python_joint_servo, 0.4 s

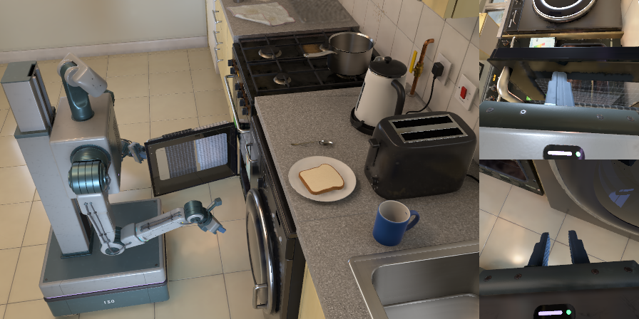R joints -2 -10 118 7 -86 -29, 508 -142 391, 49 26 -83, 45 -89 -1, 28. L joints -35 40 59 -11 92 -63, 210 488 300, 69 -71 18, 22 -3 -98, 0. Torso joints 331. Camera 393 -1428 1861, 12 75 -65, 99 -16 -1
right.servo_j([-0.042, -0.173, 2.066, 0.115, -1.507, -0.499])
right.gripper.move(0.028)
left.servo_j([-0.606, 0.701, 1.035, -0.195, 1.612, -1.092])
left.gripper.move(0.000)
torso.move(0.331)

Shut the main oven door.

left.servo_j([-0.600, 0.670, 1.183, -0.320, 1.500, -1.060])
